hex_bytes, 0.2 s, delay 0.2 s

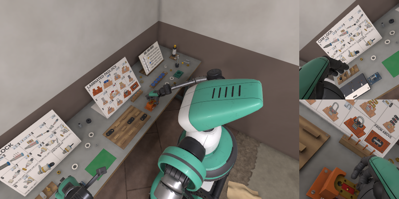R 17 1095 876, -7 100 -6, -82 -2 57, 26, tips 16 18 107, 16 75 108, 6 44 73, -10 40 62, -21 38 57. L -275 746 157, 0 100 0, 82 0 -57, 96, tips 15 12 123, 21 -106 124, 4 -106 125, -13 -107 122, -28 -104 102. Base. Camera 1127, 0 77 64, 100 0 0

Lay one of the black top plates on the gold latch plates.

9007E27398067D7800BC28008008008008008008008008008017FF810800800800800800800800800800000800800800800800800800800800800800800800800800800800800
